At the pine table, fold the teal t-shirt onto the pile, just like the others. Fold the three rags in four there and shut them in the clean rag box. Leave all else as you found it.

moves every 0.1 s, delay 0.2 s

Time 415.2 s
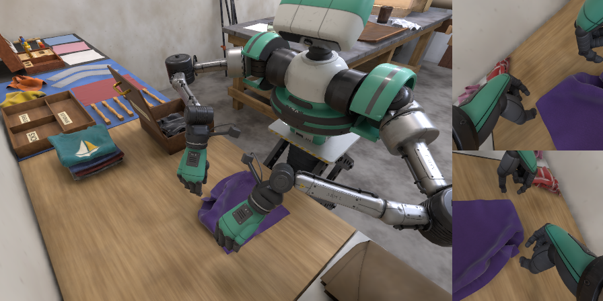C539 R483639378504597523481523405014t515527624i515567625m506544574r490541566l478539560e458586472 L503644338495600507585500553020t515478624i516429626m506457574r490459566l479461559e609601326

R502505495505489499500m500500501 L498507506
R502504496503492499500m500500501 L498505504
Ri500501500 L499502503
R501500500501499500500
hold
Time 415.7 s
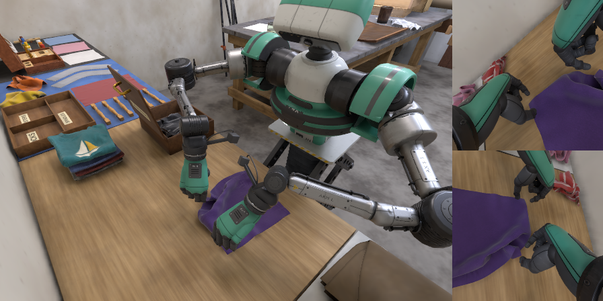C539 R484642375499594533502533406012t515527624i515566626m506543575r490540566l478539560e459587464 L501648341495600507585500553020t515478624i516429626m506457574r490459566l479461559e607604327

L500500500
R500500500
R500503501 L500502500
R500506502 L500504500
R500510504 L500508499
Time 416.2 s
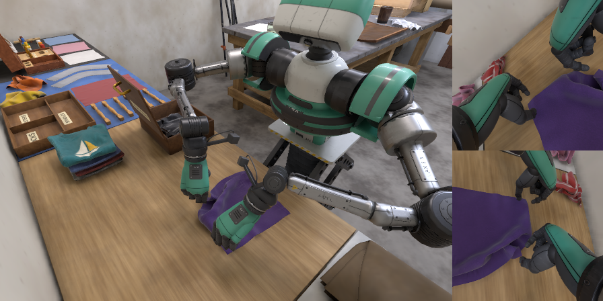C539 R484642375499594534503534406013t515527624i515567626m506543575r490540566l478539560e459587464 L501649342495600507585500553020t515478624i516429626m506457574r490459566l479461559e607604327

R500512505 L500510499
R500513505e500502504 L500510499
R500513504 L499509499
R500510504 L499508499
R501508503 L500507499
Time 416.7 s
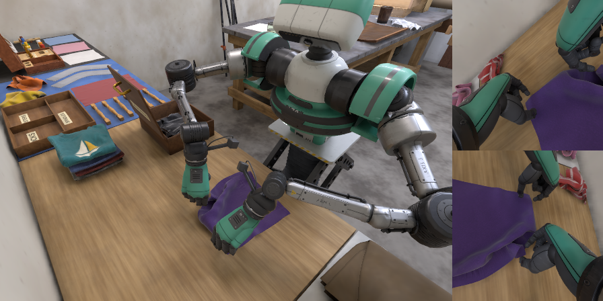C539 R484647377499594534503534406013t515527624i515567626m506543575r490540566l478539560e459589465 L501653341496600507585500552020t515478624i516429626m506457574r490459566l479461559e607606327

hold
R500501500
hold
hold
hold
